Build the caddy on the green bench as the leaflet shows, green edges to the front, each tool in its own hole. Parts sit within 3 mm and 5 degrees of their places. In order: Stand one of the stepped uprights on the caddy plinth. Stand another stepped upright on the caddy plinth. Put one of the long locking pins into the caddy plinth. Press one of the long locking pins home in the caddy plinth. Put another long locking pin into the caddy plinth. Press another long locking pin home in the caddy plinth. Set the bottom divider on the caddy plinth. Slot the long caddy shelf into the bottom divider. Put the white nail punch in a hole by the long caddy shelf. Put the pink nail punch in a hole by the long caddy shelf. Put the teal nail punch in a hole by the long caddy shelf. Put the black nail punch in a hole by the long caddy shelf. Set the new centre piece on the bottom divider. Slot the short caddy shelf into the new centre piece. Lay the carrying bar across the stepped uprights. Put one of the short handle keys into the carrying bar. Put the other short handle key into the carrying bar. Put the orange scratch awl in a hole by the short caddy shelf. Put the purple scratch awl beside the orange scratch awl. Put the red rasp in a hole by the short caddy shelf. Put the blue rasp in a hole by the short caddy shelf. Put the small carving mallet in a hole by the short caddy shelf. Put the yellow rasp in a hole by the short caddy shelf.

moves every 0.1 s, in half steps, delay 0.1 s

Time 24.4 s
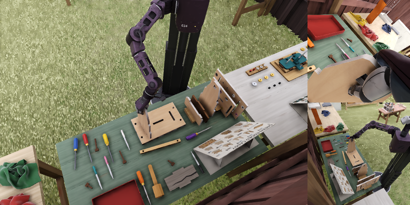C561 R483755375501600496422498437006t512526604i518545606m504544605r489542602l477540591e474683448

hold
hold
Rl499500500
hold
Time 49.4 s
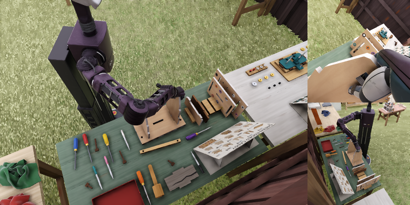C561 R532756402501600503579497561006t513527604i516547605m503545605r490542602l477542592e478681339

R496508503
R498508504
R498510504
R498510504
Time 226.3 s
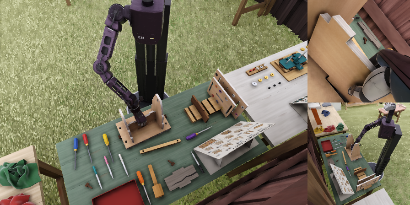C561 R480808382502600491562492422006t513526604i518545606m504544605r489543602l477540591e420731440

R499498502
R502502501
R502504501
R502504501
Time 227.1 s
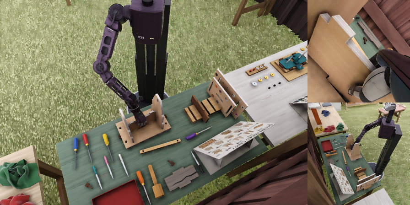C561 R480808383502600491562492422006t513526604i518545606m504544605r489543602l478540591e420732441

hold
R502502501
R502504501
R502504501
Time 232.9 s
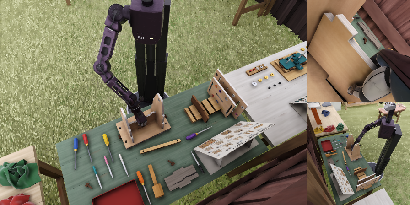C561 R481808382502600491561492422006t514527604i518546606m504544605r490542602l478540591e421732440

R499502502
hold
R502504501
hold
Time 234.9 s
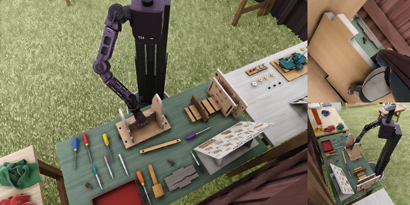C561 R480808382501600491561492422006t514527604i518546606m504545605r490543603l478541591e420731440

R502492501
hold
hold
hold
R504500502503502504500
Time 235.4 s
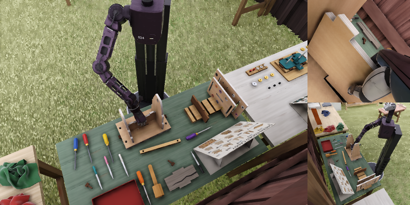C561 R480807382502600491561492422006t514527604i518546606m504545605r490543603l478541592e420731440

R504500500504504504500
R506500501506504505500
R507500499504504504500
R507502499504506504500
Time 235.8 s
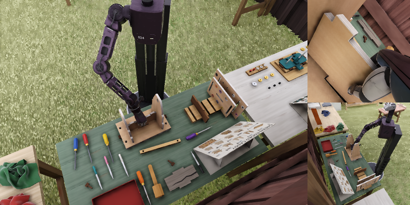C561 R480807382499600494560496420006t514527604i518546606m504545605r490543603l478541591e422731439

R504502500504506504500
R504500502
hold
R504498502
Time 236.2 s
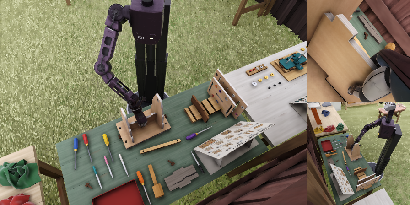C561 R481808382496600497557499418006t514527604i518546606m504545605r490543603l478541591e423731438

hold
hold
hold
Rt502535481r500495498l500498499
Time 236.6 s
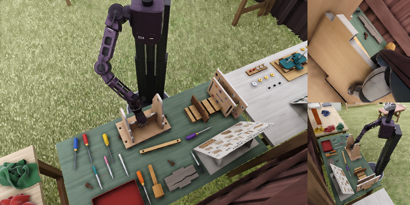C561 R481808382496600497558499418006t514527604i518546606m504545605r490543603l478541591e423731438

hold
hold
R504502502
R505506503
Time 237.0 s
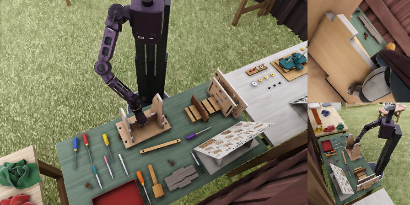C561 R481808382496600497557499418006t514527604i518546606m504544605r489542602l478540591e423731438

R505508503
R504508502
R504510502
R505512503
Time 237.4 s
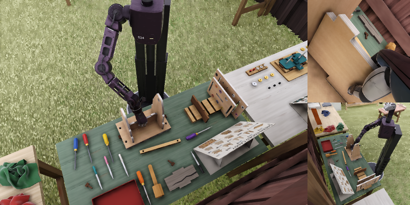C561 R481809382496600496557499418006t514527604i518546606m504544605r489542602l477540591e424731438

R505514503503500499500r501494498
R504498500500500500500
hold
Rr502493497
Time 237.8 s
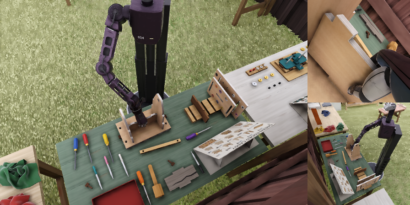C561 R481810382496600497558499418006t514527604i518546606m504544605r489542603l478540591e424731438

hold
hold
R502498501
hold
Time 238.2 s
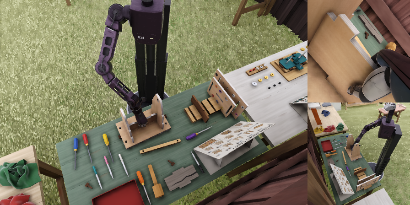C561 R481809382496600497558499418006t514527604i518546606m504544605r489542603l478540591e424731438

R502498501
R502492501
R502488501
R502490501
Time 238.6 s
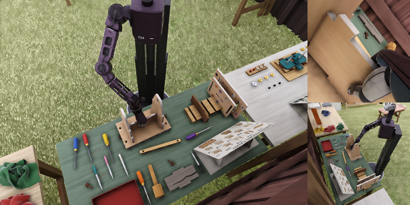C561 R481809382496600496558499418006t514527604i518546606m504544605r489541603l478540591e423731438

hold
hold
hold
hold
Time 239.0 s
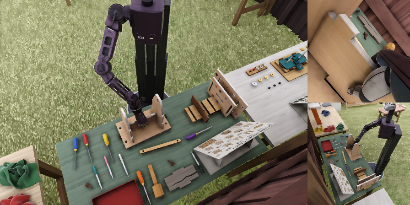C561 R481808381496600496557499418006t514527604i518546606m504544605r489541603l478540591e423731438

R504498504500496500500
R506498505500494500500
hold
hold
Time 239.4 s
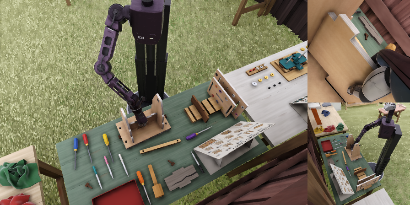C561 R481808382497600496559499420006t514527604i518546606m504544605r489541603l478540591e423730438

Rt501535482r501493496l502499500
hold
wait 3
R504498502m500494497r503492496l499500500
hold
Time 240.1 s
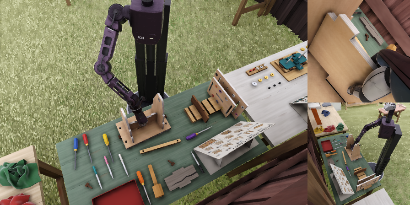C561 R481808382497600496560499420006t514527604i518546606m504544605r490541603l478540591e423730438

hold
R505500503r501494496
R505500503498498499500
R505502503
R505504503500496500500
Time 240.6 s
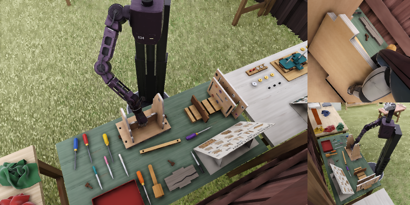C561 R481808382497600496560498420006t514527604i518546606m504544605r490541602l478540591e423730438

R507504504
R507506504r500495497l501499499
R506508505l499500500
R504512504
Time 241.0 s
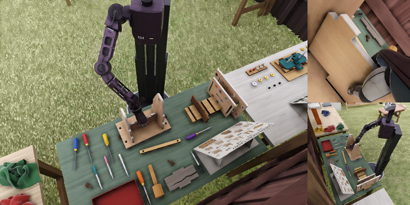C561 R481808382497600496561498421006t514527604i518546606m504544605r490541602l478540591e424730437

R504516504501500498500
R505498503500500500500
hold
Rt504536481m500491495r501496498
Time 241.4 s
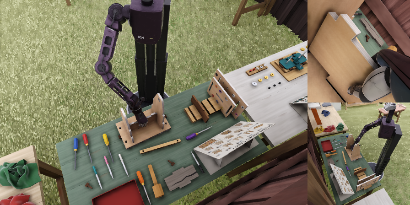C561 R481808382497600495561498421006t514527604i518546606m504544605r489541602l477540591e423730438

hold
hold
hold
R506502505
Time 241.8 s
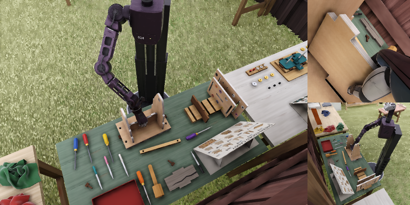C561 R481808382497600495561498421006t514527604i518546606m504544605r489541602l477540591e423730438

hold
R506502505
hold
R504504504
hold
R503506504
hold
R501504503502500501500
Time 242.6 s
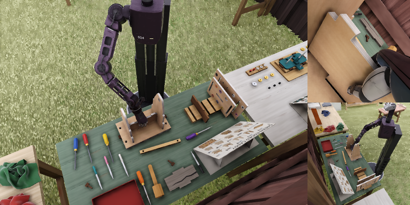C561 R481808382497600495561498421006t514527604i518546606m504544605r489541602l477540591e423731438

R501502503
hold
hold
R502502501
R501500503
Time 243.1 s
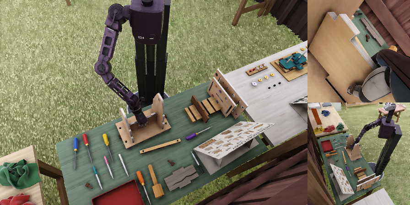C561 R481808381497600496561498421006t515527604i518546606m505544605r489541602l477540591e423730437

hold
R501502503500500500500
hold
R501504503t502535481r501495498
R502504501
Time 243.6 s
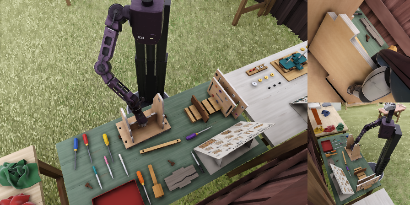C561 R481808382498600496561498421006t515527604i518546606m505544605r489541602l477540591e423730438

R502502501
R501500503
hold
R501502503
R501504503
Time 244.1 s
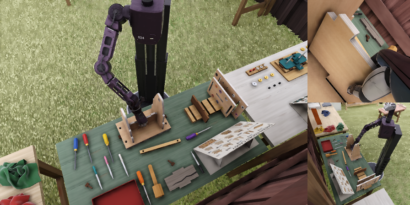C561 R481808382498600496561498421006t515527604i518546606m505544605r489541602l477540591e423730438

hold
R502504501
R506502501
R506500501
